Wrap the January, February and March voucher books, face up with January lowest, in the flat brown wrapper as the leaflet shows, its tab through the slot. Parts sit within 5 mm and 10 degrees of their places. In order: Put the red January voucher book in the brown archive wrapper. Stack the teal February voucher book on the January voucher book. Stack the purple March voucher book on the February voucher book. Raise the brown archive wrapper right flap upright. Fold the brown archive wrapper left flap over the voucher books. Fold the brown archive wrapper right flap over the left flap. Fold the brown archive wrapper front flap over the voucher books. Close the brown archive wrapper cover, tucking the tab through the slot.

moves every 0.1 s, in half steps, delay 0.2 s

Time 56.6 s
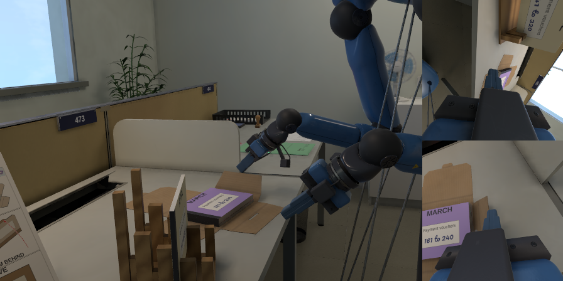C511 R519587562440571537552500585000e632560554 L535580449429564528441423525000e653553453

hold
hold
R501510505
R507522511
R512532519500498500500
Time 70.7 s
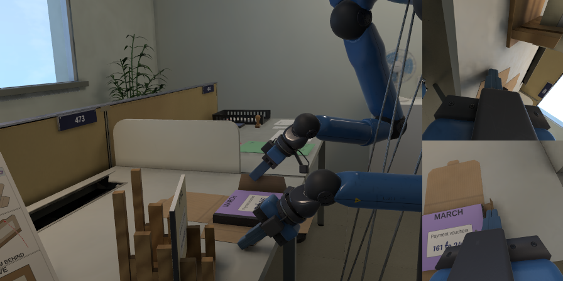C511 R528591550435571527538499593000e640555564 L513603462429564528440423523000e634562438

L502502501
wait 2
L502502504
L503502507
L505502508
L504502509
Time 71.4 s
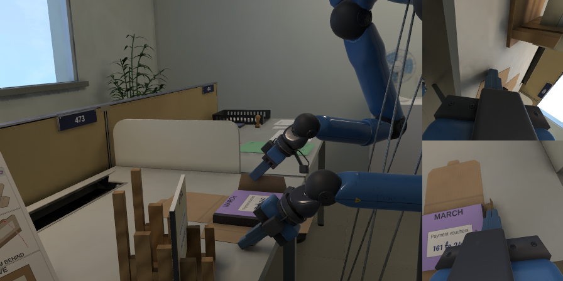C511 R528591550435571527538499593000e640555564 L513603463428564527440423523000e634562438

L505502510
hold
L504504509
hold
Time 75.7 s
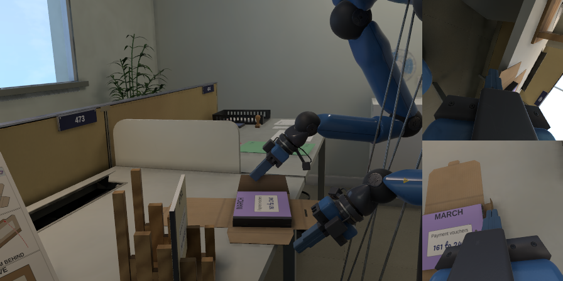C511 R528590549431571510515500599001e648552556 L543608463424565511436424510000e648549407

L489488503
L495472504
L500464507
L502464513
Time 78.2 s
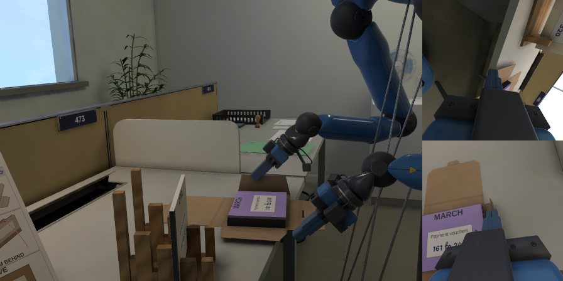C511 R529591549432571518525499597000e645553562 L543598459428568511433427512000e655548415

R497500501501512503500 L500496570492512467500
R499500502 L494498571491512469500
R499500502499504502500 L493500570491512469500
L491500569492512470500
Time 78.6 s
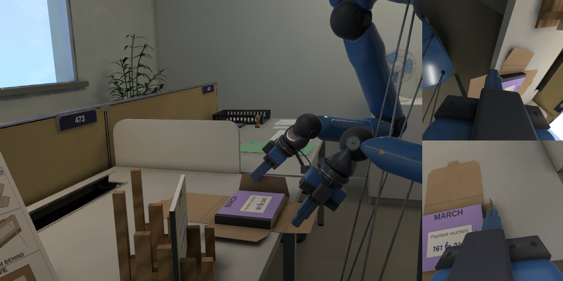C511 R529591549435571527538499593000e640555566 L545596473447584512419445522000e638557416

L490500567492512470500
L492498556494510475500
L495498544495506481500
L497500524497504489500
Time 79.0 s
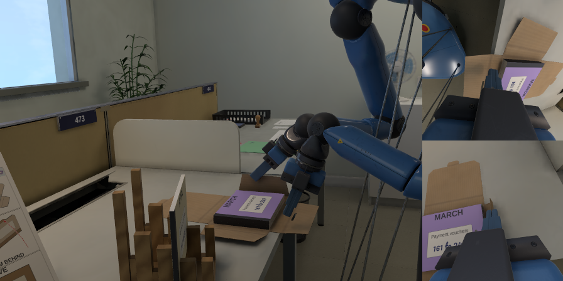C511 R529591549435571527538500592000e640555566 L543596488468594510412467532000e618565431

L498500511500502496500
L501500503501500498500
hold
hold
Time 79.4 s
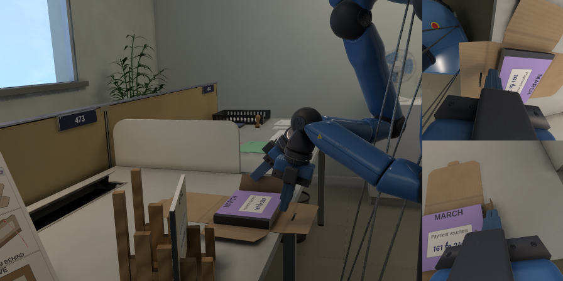C511 R529591549435571527538500592000e640555566 L542596494477597509410476536000e611566438

L497512501
L495524501
L492532502
L489534503
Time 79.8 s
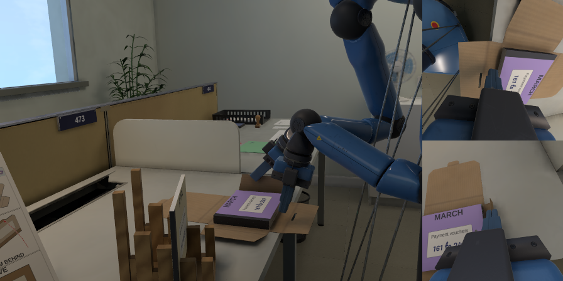C511 R529591549435571527538500592000e640555566 L542597494477597509410476536000e611566438

L488524504
L487512506
L488504504
L489500503
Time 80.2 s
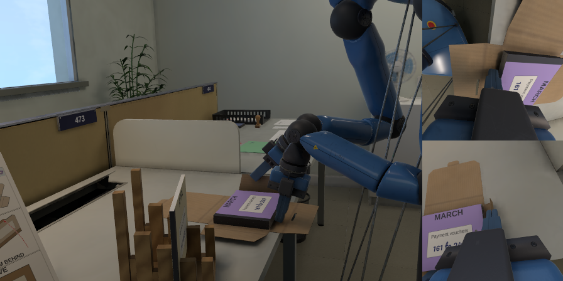C511 R529591549435571527538500592000e640555566 L539604495478597509410476536000e610566438

L493498503
hold
L503498499
L509496496
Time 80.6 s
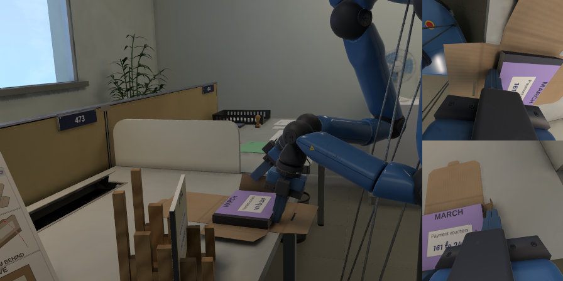C511 R529591549435571527539500592000e639555566 L538604496478597509410476536000e609566439

L509498496
hold
hold
hold
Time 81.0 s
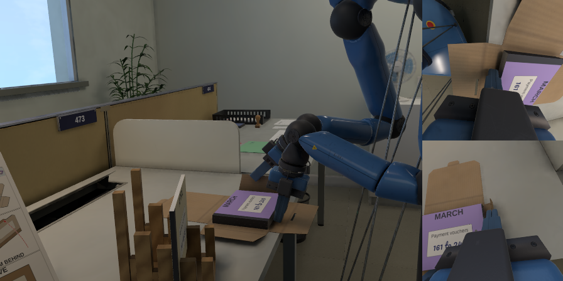C511 R529591549435571527539500592000e639555566 L539603495477597509410476536000e610566439

L497500501
L495502501
L492502502
L491502504
L491500504
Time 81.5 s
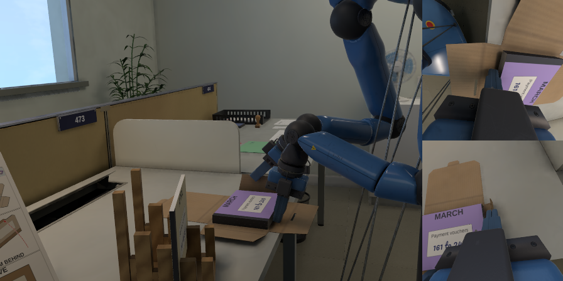C511 R529591549435571527539500592000e639555566 L538604496477597509410476536000e610566439

L493500503
L499500502
L504498498
L507498497
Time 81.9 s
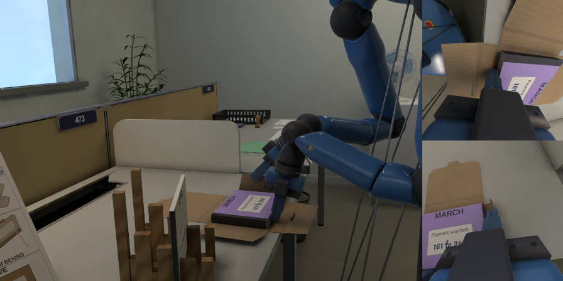C511 R529591549435571527539500592000e639555566 L537604496478597509410476536000e608566440

L509498496
hold
hold
hold
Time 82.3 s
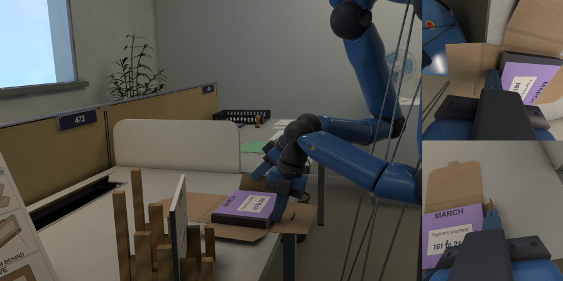C511 R529591549435571527539500592000e639555566 L538603496477597509410476536000e609566439

L497494493502502504500
L492486481505502510500
L487480460509500520500
L482476440512500526500
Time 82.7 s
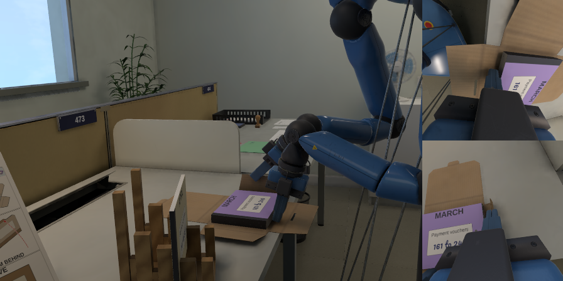C511 R529591549435571527539500592000e639555566 L538603494475596510411473537000e610566438

L477476426514500532500
L469478416513500536500
L460482415515500537500
L451488419515500537500
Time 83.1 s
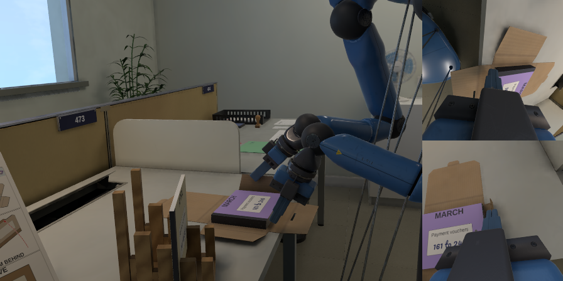C511 R529591549435571527539500592000e639555566 L533598480456588519419452533000e624564430

L442496430513500533500
L437502441510498530500
L440510459506498520500
L450520479503500514500
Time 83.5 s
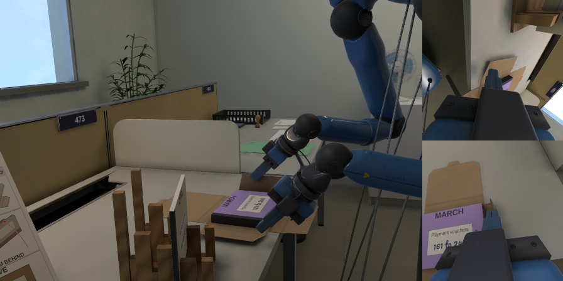C511 R529591549435571527539500592000e639555566 L522596464436571528434430527000e639560435

L464526494
L479526504
L490522505
L495512504
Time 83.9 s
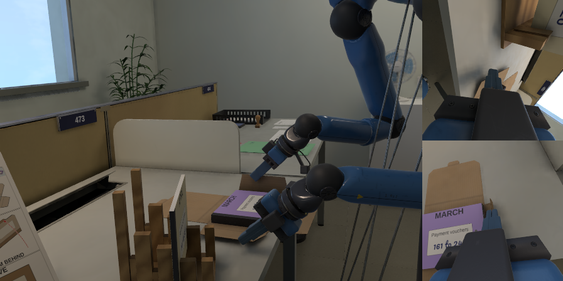C511 R529591549435571527539500592000e639555566 L512600460430565530440424525000e634562440

L499506502
hold
hold
hold
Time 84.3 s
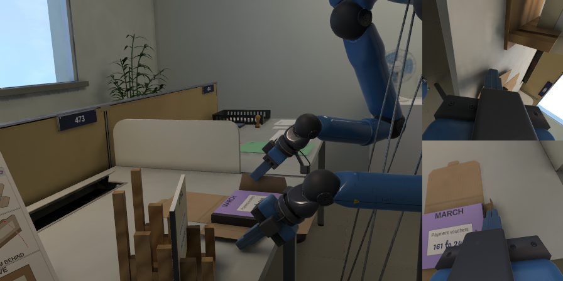C511 R529591549435571527539500592000e639555566 L511603461430565530440424525000e633562439

L500500504502500501500
L502500508
L504498512
L506492513
L507482516
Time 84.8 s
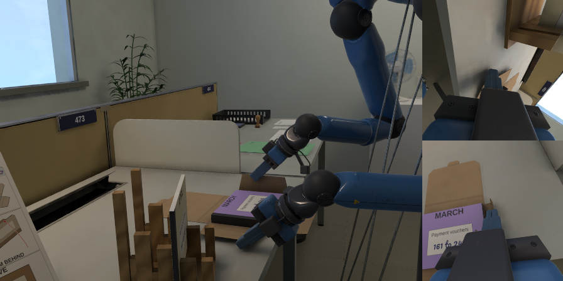C511 R529591549435571527539500592000e639555566 L512603462429564530441423524000e633562439

L509472520
L512464526
L514462534
L516464540
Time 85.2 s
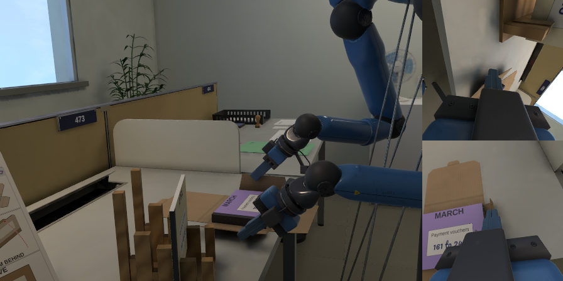C511 R529591549436571528539499592001e639555566 L513597464429564529441423524000e634562437

L516466543
L517470545
L519476549500504500500
L519486554500514500500
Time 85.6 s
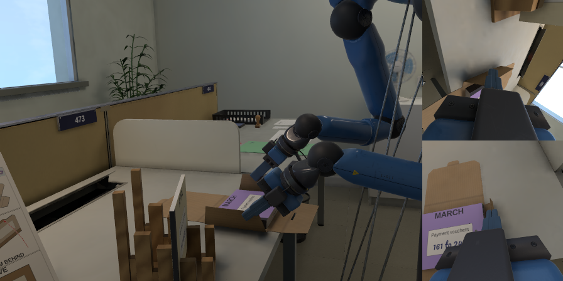C511 R529591550435571528539499592001e639555566 L517589473429564530441423524000e634561433

L520494556500524500500
L518506555500536500500
L517516552501544498500
L513526545501546498500
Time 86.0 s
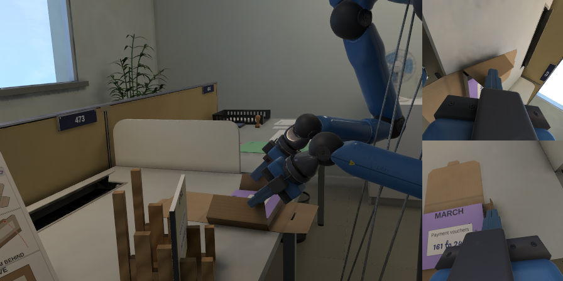C511 R529591550435571528539499592001e639555566 L521587485434564538445423533000e632562430

L508532533500548500500
L504532521502548501500
L501530510502544501500
L498520503500532500500
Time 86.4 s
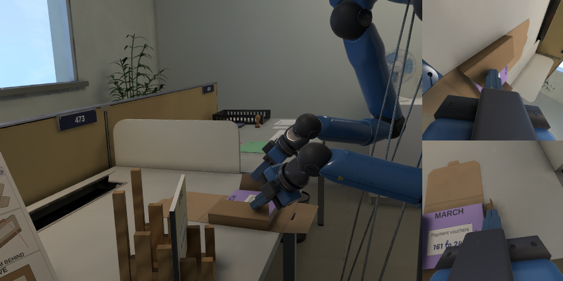C511 R529591549435571528539499592001e639555566 L524593494452564559459423550000e628563433

L498510499500518500500
hold
hold
hold
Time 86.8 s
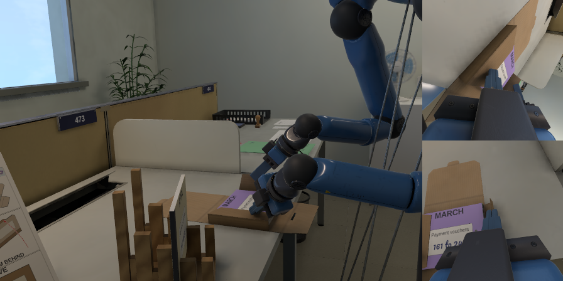C511 R529591549435571528539499592001e639555566 L524596495465563569471423556000e622564437

R498494496
R495490492
R494484487
R492482481
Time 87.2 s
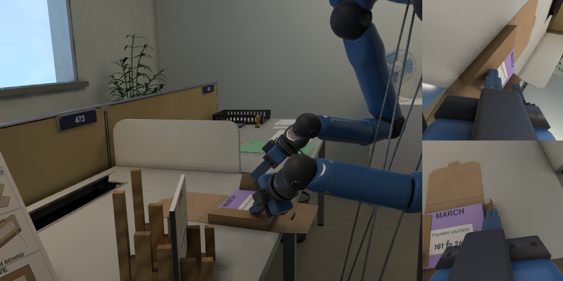C511 R529590549435571528539499592001e639555566 L524596495465563569471423556000e622564437

R490484478
R489490475
R488494474
R489498475
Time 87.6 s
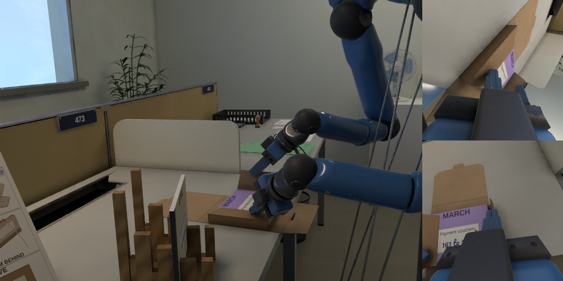C511 R527586546436571529539499592001e635557567 L524596495465563569471423556000e622564437

R491502483
R495502492499500502510
R498502496499500502507
hold
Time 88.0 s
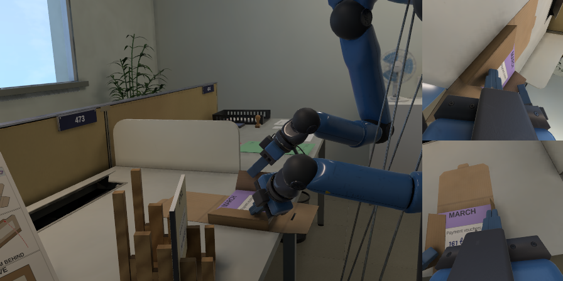C511 R526585542436571528539499592001e630559567 L524596495464563569471423556000e622564437

hold
hold
hold
R498500499499500502516
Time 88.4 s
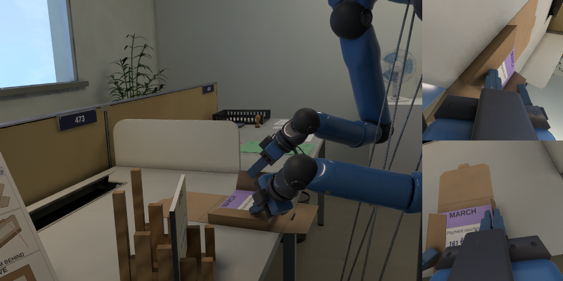C511 R526586542435571528539499592005e630559567 L524596495464563569471423556000e622564437

R500502500
R500504500500500500540
R500508500500500500540
R498510499500500500540
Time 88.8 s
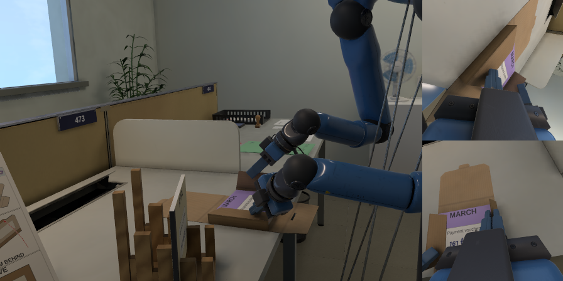C511 R526586542435571528539500592014e630559567 L524596495464563569471423556000e622564437

R500512500500500500540
R500512500500500500540
R500510500500500500530
R498506499
